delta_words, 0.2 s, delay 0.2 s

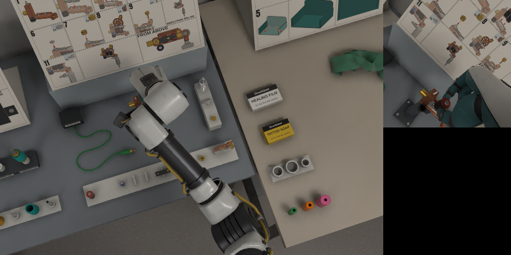R -113 1112 422, 0 100 0, -48 0 88, 5, tips 15 32 124, 16 60 125, 7 44 63, -10 42 56, -22 41 52. Base. Camera 1327, 0 96 29, 100 0 0

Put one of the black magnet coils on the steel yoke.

R left 6 down 11 away 4 cw 1 close 5t501511496i501489496m500500500r500500500l501500500 B500500500
